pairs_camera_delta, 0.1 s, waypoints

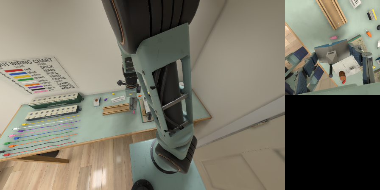R -63 53 680, -1 62 79, 10 -78 62, 95. Base. Head -11 52. Camera 740, 0 -62 -79

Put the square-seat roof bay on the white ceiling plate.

position x=+79 y=-43 z=+24 rotation rx=+0.2 ry=-1.8 rz=-3.2 grip=-10 | base forward=+0 left=+0 turn_left=+0.0 | head pan=+0.5 tilt=+0.0
